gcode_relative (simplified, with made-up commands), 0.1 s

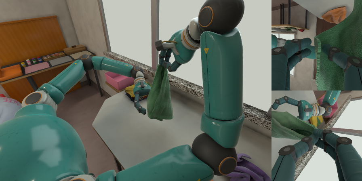R 516 -109 406, 23 72 -66, 33 58 75, 0, tips 0 -5 146, 12 1 146, -12 3 146. L 470 -62 180, -45 -83 -34, 88 -47 -1, 20, tips 0 19 145, 12 -18 146, -12 -19 146. Base. Camera 161 -402 598, 49 67 -56, 77 -63 -8

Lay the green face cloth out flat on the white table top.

T2 G91 G1 X-0.5 Y-0.7 Z-0.7 A0.0 B0.0 C0.0 S18.8
